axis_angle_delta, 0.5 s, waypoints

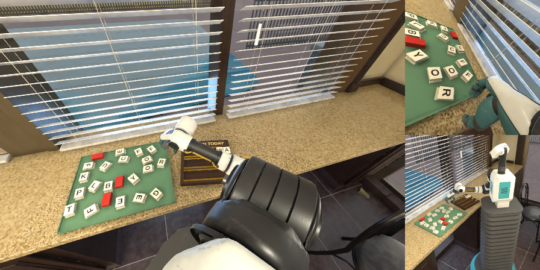R 448 -390 61, 1 1 -100, 100 1 1, 47, tips 15 16 125, 24 77 126, 6 78 125, -10 40 66, -21 39 60. Base. Head -56 46. Camera 35 -73 676, 39 -57 -72, -83 -56 0

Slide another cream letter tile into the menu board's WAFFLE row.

position: 6.2 3.0 -0.1; rotation: -0.01 0.02 -1.00 48.2; gripper: 4.7; thumb: 0.0 0.0 0.0; index: 0.0 0.0 0.0; middle: 0.0 0.0 0.0; ring: 0.0 0.0 0.0; little: 0.0 0.0 0.0
base: 0.0 0.0 0.0
head: 0.1 0.0
